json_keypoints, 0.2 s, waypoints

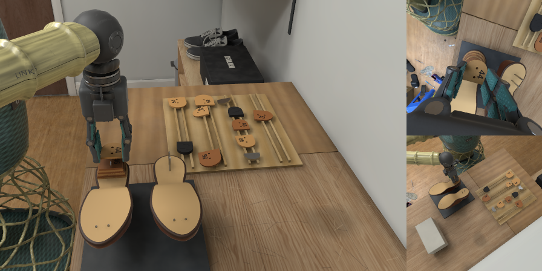R 508 -258 170, 0 1 -100, 99 15 0, 43. Base. Camera 694 -889 655, -1 82 -58, 100 3 3
{"arm": {"points": [508.0, -258.7, 290.1, 476.6, -262.9, 170.1, 538.9, -253.2, 170.1]}, "base": [0.0, 0.0, 0.000]}

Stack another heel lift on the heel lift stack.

{"arm": {"points": [505.3, -264.0, 285.3, 478.6, -268.2, 165.5, 530.6, -259.5, 165.2]}}
